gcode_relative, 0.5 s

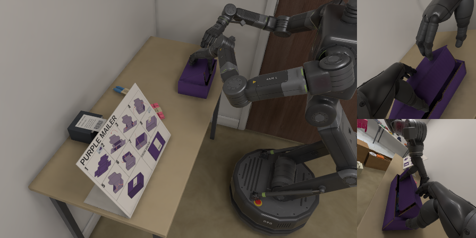R 534 -203 926, 11 35 -93, 26 89 37, 75, tips 15 1 125, 21 92 125, 5 92 125, -13 93 121, -27 94 108. L 546 -77 899, 9 -4 -99, -94 34 -10, 91, tips 15 6 125, 20 -101 126, 4 -99 125, -12 -97 122, -28 -97 106. Base. Camera 226 1121 1769, 24 -66 -71, -93 -36 1

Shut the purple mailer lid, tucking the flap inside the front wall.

T1 G91 G1 X0.4 Y0.1 Z0.7 A0.0 B0.0 C0.0 S75.8
T2 G91 G1 X0.0 Y0.0 Z0.0 A0.0 B0.0 C0.0 S91.8
T2 M100 (thumb) 1.0 5.0 -1.2
T2 M100 (index) 0.4 -2.4 -0.8
T2 M100 (middle) 0.0 -0.2 0.0
